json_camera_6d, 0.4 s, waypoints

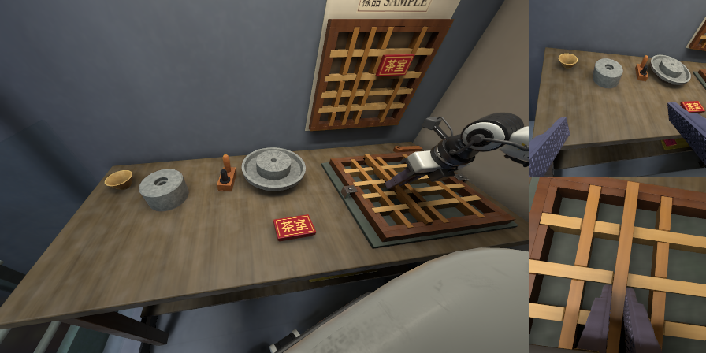R 418 25 573, -6 42 90, 99 -9 11, 16. L -389 117 45, 21 -14 97, 93 -28 -24, 128. Base. Head -26 42. Camera 1249, 0 -74 -67
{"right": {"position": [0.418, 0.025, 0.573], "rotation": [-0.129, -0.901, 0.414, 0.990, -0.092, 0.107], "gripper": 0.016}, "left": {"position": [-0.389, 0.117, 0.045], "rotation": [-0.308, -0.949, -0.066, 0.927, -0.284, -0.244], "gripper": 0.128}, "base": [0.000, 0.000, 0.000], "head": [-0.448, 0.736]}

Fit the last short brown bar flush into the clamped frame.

{"right": {"position": [0.418, 0.041, 0.586], "rotation": [-0.130, -0.891, 0.435, 0.990, -0.091, 0.110], "gripper": 0.000}, "left": {"position": [-0.388, 0.116, 0.046], "rotation": [-0.308, -0.949, -0.064, 0.927, -0.284, -0.243], "gripper": 0.128}, "base": [0.000, 0.000, 0.000], "head": [-0.448, 0.736]}
